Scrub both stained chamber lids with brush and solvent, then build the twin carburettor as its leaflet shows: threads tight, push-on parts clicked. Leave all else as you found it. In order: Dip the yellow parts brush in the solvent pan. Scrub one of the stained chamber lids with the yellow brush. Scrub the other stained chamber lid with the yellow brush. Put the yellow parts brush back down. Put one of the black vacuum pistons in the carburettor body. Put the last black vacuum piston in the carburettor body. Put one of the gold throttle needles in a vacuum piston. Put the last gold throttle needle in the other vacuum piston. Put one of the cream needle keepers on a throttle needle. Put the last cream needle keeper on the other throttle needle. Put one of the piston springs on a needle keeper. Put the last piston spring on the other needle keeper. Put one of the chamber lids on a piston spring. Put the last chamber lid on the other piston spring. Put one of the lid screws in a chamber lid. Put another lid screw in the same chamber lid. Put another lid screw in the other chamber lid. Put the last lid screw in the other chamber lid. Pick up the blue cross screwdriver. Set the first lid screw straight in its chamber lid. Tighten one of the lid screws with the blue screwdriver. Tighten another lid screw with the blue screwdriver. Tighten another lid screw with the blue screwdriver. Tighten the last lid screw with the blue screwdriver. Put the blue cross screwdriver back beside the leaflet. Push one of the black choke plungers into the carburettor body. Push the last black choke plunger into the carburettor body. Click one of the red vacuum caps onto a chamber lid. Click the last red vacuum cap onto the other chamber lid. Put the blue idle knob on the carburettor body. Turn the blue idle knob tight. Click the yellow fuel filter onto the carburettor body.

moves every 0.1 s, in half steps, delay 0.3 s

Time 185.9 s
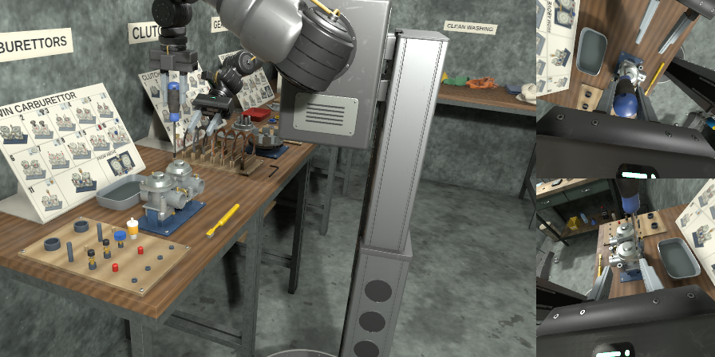C524 R459600546470547417406500534048e521546645 L446573531500600500598500480033e445484472

R499504496498502499500
hold
R501500502
L500504500500486500500
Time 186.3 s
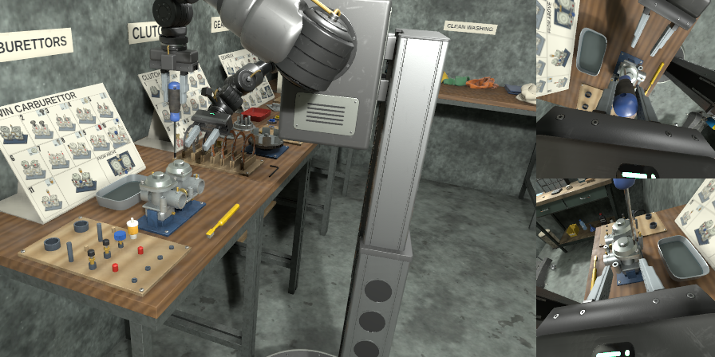C524 R457607543467543416407500536048e520551644 L446573531500600500598500480033e445484472

L498514501500450500500
L498518501500420500500e494520507
L498512499498410499500e499508504
L498504499500410500500e498508501
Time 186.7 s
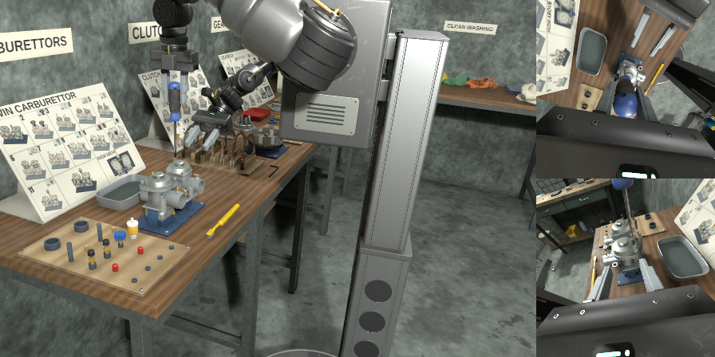C524 R458607543467542416407500537048e521551644 L446573531500600500599500488033e444486472

L501502498500408500500
L501502498500422500500
L499502498500456500500
L498500499500486500500
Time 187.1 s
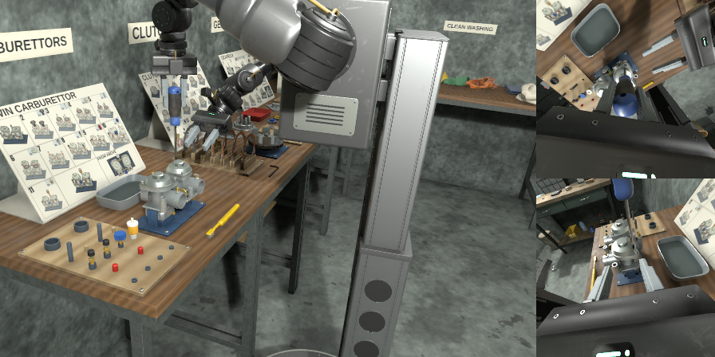C524 R457607543467542416407500537048e521551644 L446576531500600500586500551033e443489472

hold
hold
L502500499500500500500
R501500498
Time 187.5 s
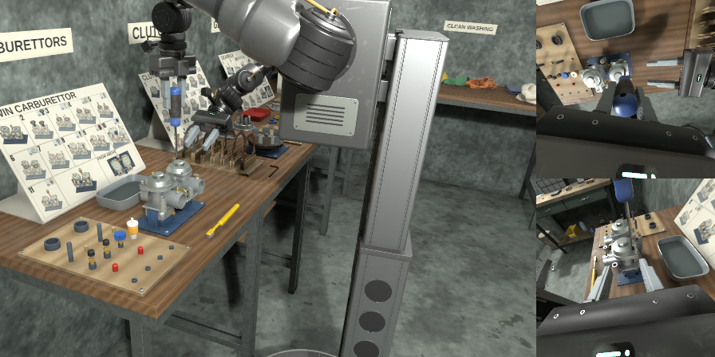C524 R457607543467542416407500537048e521551644 L446576531500600500569500573033e442490472

hold
hold
L496502505
L493508508
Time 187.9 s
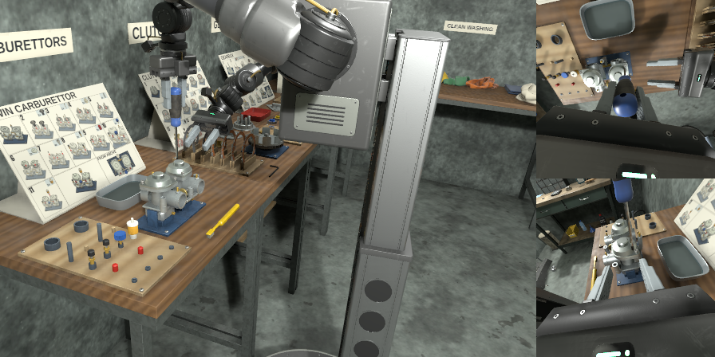C524 R457607543467542416407500537048e521551644 L446576531500600500569500573033e442491472

L494510507
L494510505
hold
hold
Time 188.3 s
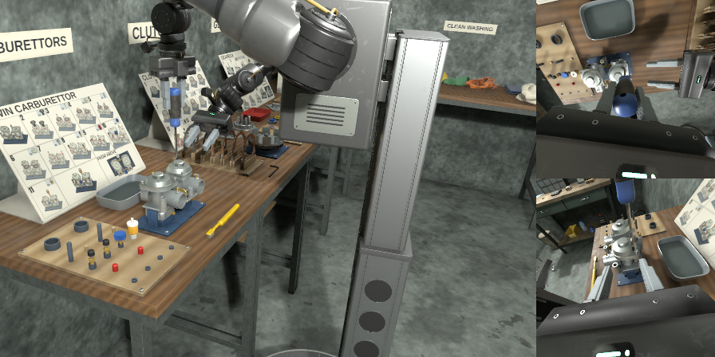C524 R458607543467542416407500537048e521551644 L445577532501600499569500573033e443491474

hold
L497508503503500503500
L497510503503508503500
L499510504503548503500
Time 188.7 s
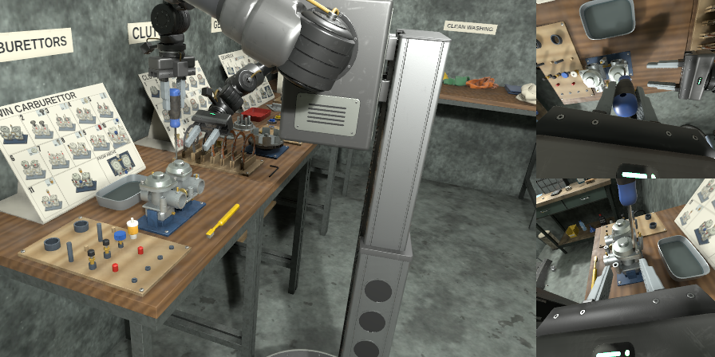C524 R458607543467542416407500537048e521551644 L445577532501600498569500573033e443492474

L500512506504592501500e508482502
L504512507504618501500e512474501
L507512506504624501500e512476501
L507512504504624499500e509480498
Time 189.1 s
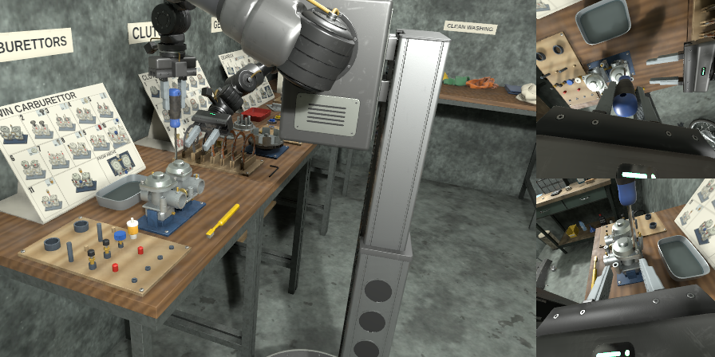C524 R458607543467542416407500537048e521551644 L445577532501600498588500547033e444489475

L506512502505622497500e507480496
L508512500505624497500e509480496
L507512498503622497500e511480497
L507512496501624496500e511480499
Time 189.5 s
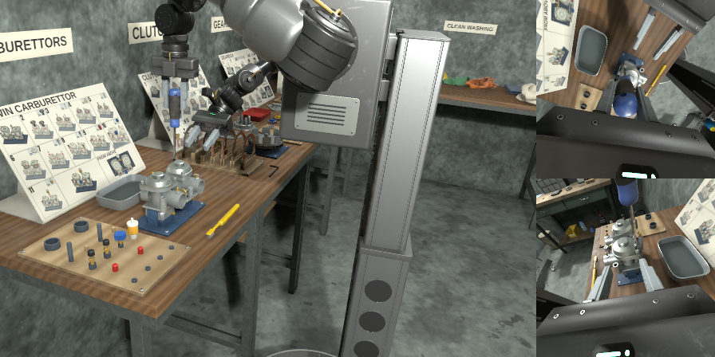C524 R458607543467542416407500537048e521551644 L446577532499600498592500461033e448483476

L506512495501624496500e513480500
L506512493501624496500
L504512493499622496500e504492499
L502512492499624498500e500498500
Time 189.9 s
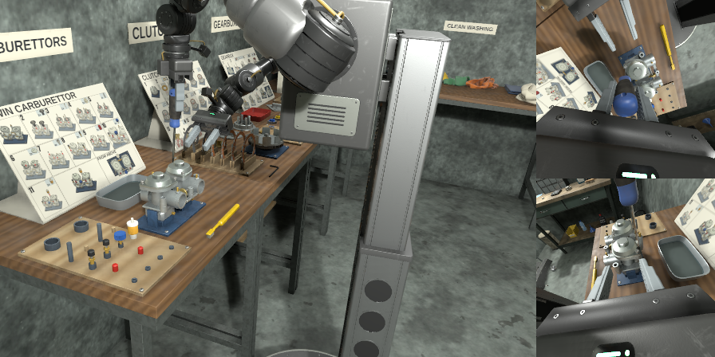C524 R458607543467542416407500537048e521551644 L447577531498600500528500404033e451477476

L498512491499622496500e493506496
L496512491497622495500e495506496
L496512493497622497500e494508498
L495512494498622499500e495508503
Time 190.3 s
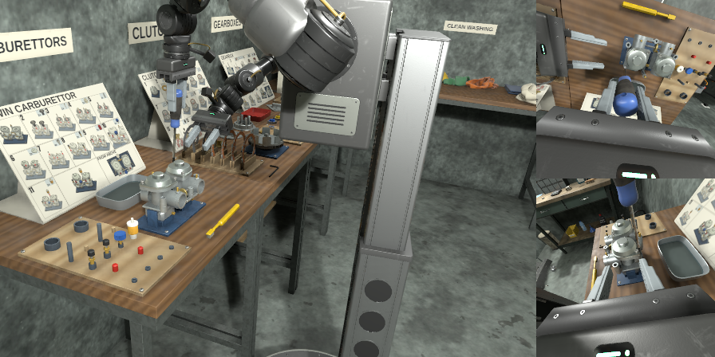C524 R458607543467542416407500537048e521551644 L447577530498600501444500417033e453474475

L495512494498624499500e495508503
L495512496498624499500e494512505
L492512498496624499500e498510506
L492512500496622499500e500508508
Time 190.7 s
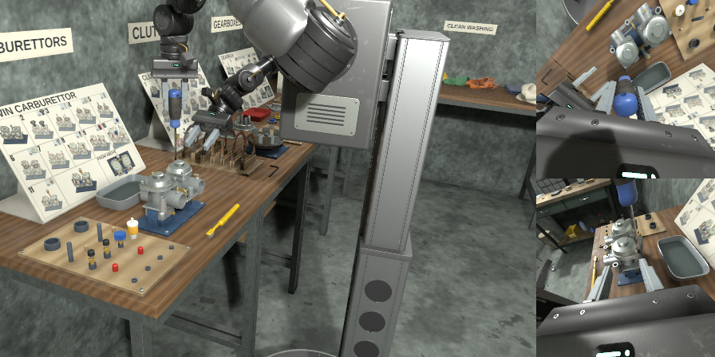C524 R458607543467542416407500537048e521551644 L446577530499600501401500490033e452474474

L494512500498622501500e496512507
L495512503499622502500e496512507
L495512503499622502500e501508511
L496512505499622502500e512498516
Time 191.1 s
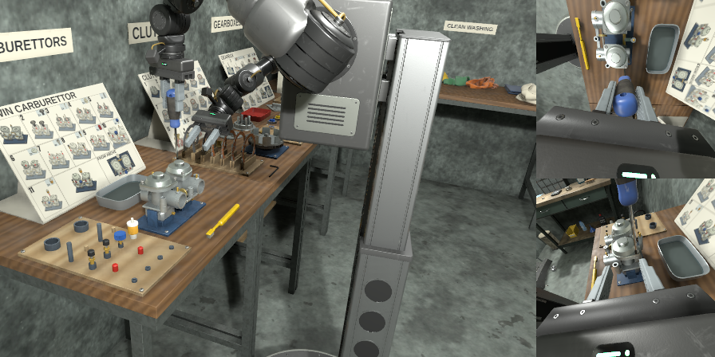C524 R458607543467542416407500537048e521551644 L445577530501600501429500571033e452475474

L496512505499614502500
L499512504499572502500
L499512502499530502500
hold
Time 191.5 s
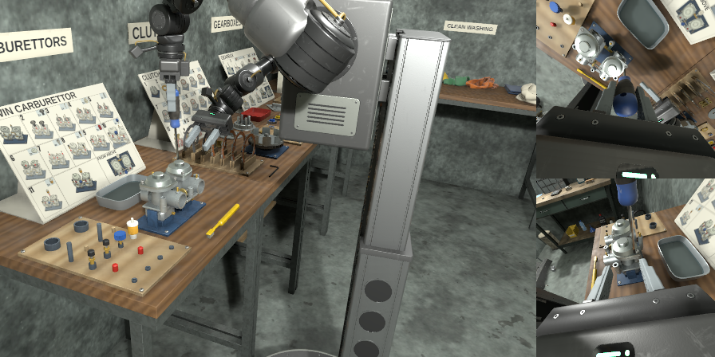C524 R458607543467542416407500537048e521551644 L444577531501600500507500600033e454474476

hold
L499500498502486501500
L499492498501468502500
L499490496501434502500
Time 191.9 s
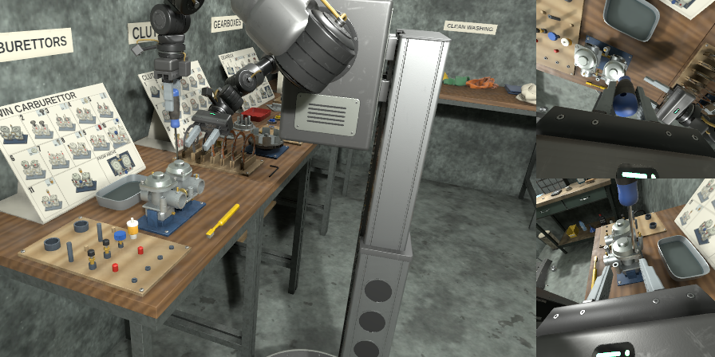C524 R458607543467542416407500537048e521551644 L445577532501600499520501598033e455474477

L499492496501402502500
L502498494502386501500
L504500495500382500500
L504500495500382500500
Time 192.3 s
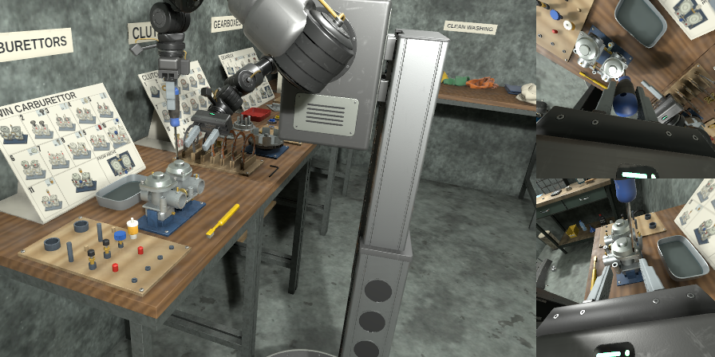C524 R458607543467542416407500537048e521551644 L445576531500600500476500597033e452475475

L506500495500382500500
L505500497500384500500
L507500498500382500500e487520496
L506500500500382500500
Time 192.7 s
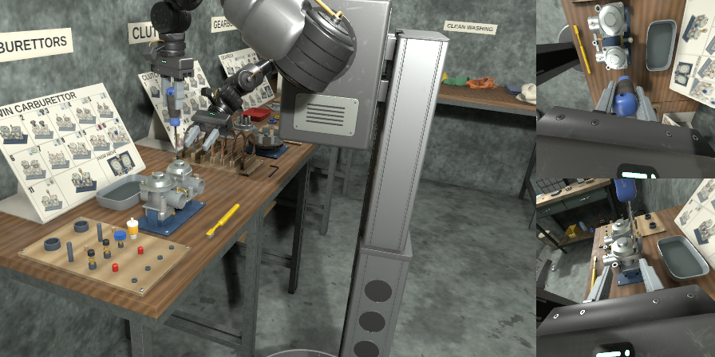C524 R457607543467542416407500537048e521551644 L445576530500600500411500545033e447480472

L506500500500382500500
L506500502500386500500
L505500504500386500500e493518504
L503500503498382499500e500506506
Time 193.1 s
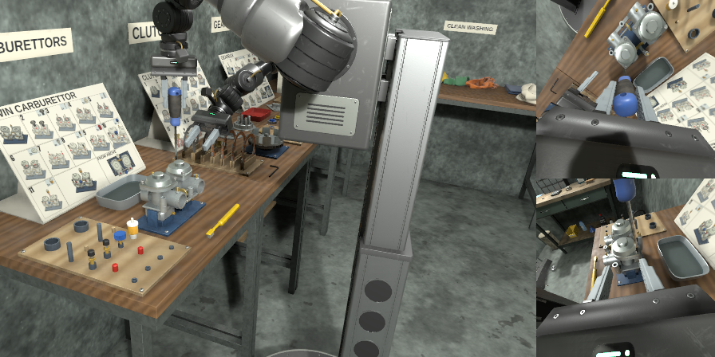C524 R458607543467542416407500537048e521551644 L447576530500600500408500461033e444485471

L503500503498384499500e502504507
L503500505498382499500e504500507
L503500505498382499500e502502507
L501500504500382500500e504498507
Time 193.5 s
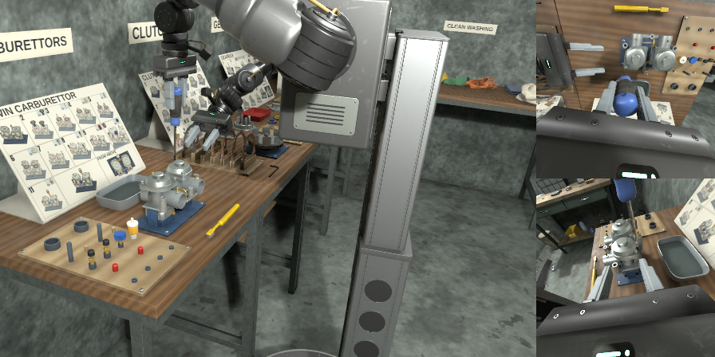C524 R457607543467542416407500537048e521551644 L447576531500600500468500405033e443488472

L501502504500384500500e502504507
L497500503500382500500e505498506
L495500503498382499500e503502505
L496500501499384498500e503500505
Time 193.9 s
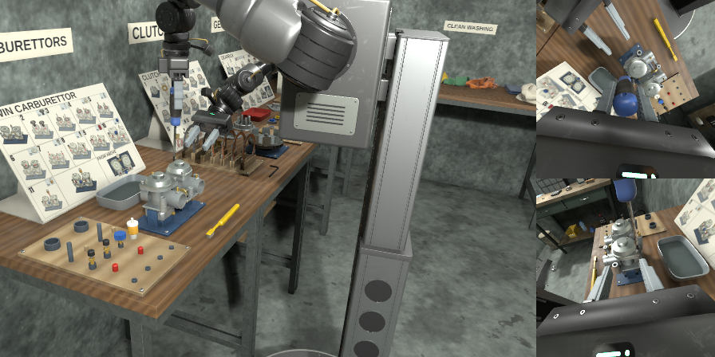C524 R458607543467542416407500537048e521551644 L447576532499600500551501414033e444488473

L496502499499390498500e501504504
L499504498499430498500
L503508497499472498500
L503512497
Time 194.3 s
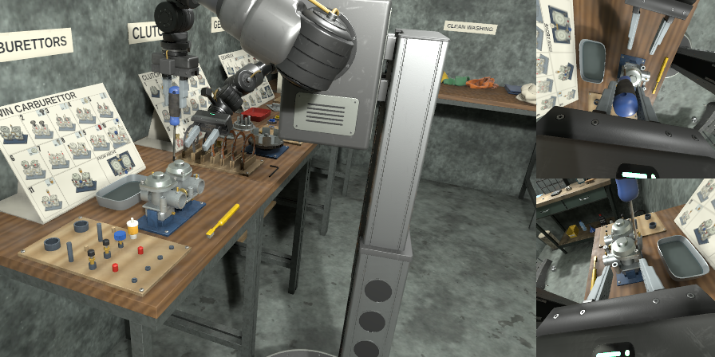C524 R457607543467542416407500537048e521551644 L446576533499600501598501480033e444488473

L502516499
L502516499
hold
hold
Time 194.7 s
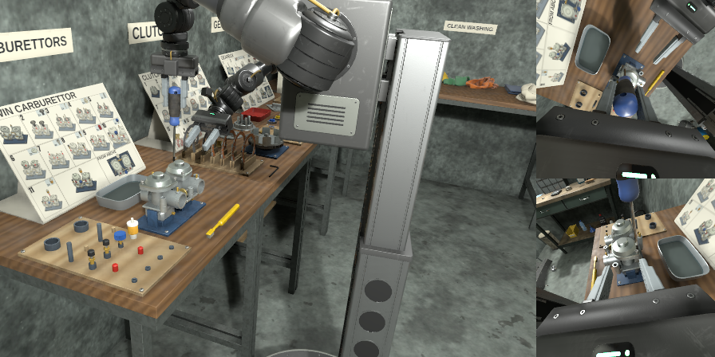C524 R458607543467542416407500537048e521551644 L446576533498600501600502492033e444488474

L505518497497550495500
L507518496497600495500
L508518494497622497500e510482503
L507518492497622497500e513480506
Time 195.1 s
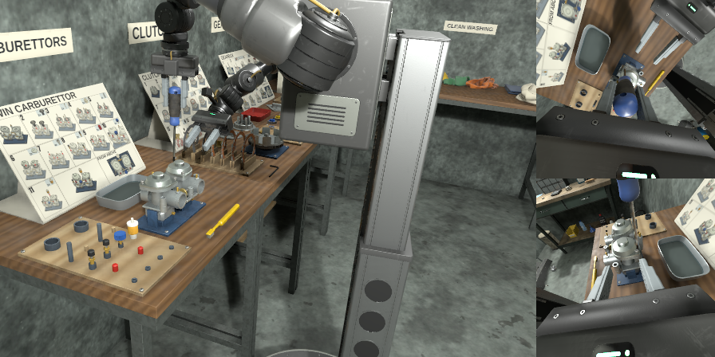C524 R458607543467542416407500537048e521551644 L446576533498600501598502480033e444488474

L505514491497622497500e515478506
L505514491496624499500e515480506
L503514490496622499500e516480509
L499514489496624499500e518480509
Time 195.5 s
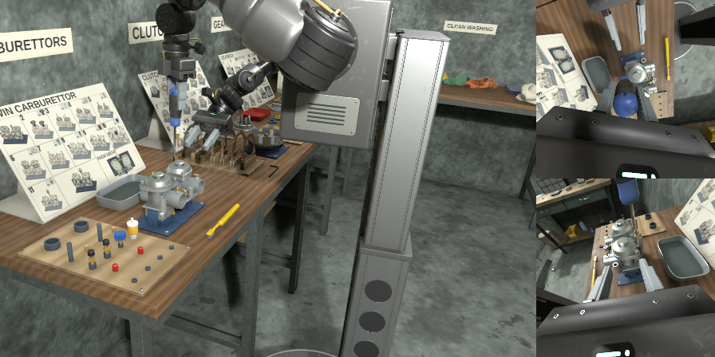C524 R458607543467542416407500537048e521551644 L447577532499600501548502412033e447482474

L496514491496622499500e518480509
L496514491498622501500e519480512
L494514492498624501500e514488510
L492514493498624501500e507498506
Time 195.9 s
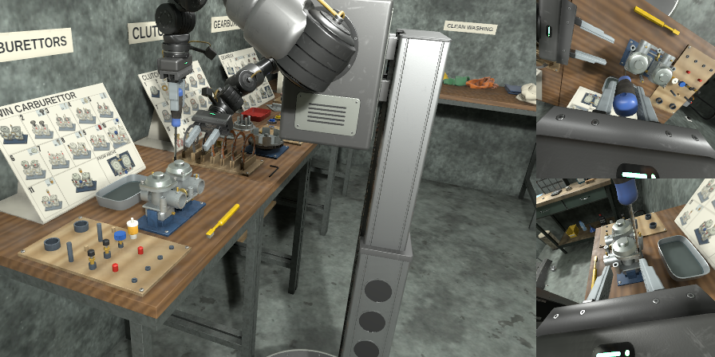C524 R458607543467542416407500537048e521551644 L448577531501600501463501407033e450477474

L490514497498622501500e501506504
L490514499499624502500e502504507
L489514501499624502500e498506506
L491514502502622501500e493510502
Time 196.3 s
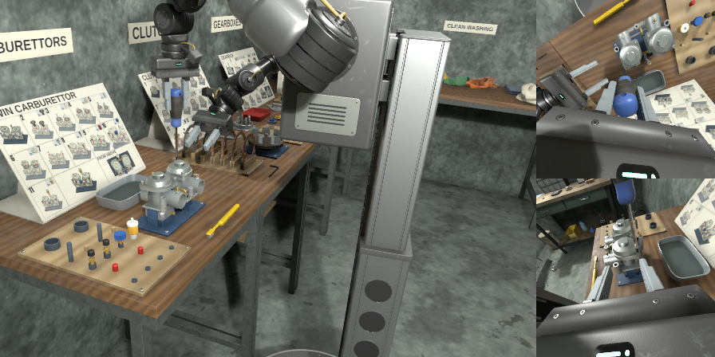C524 R458607543467542416407500537048e521551644 L447577530501600500405501469033e452475474

L493514504502622501500e497508503
L494514507502624501500e497510503
L495514509502626501500e494512505
L495514509502624499500e494510505
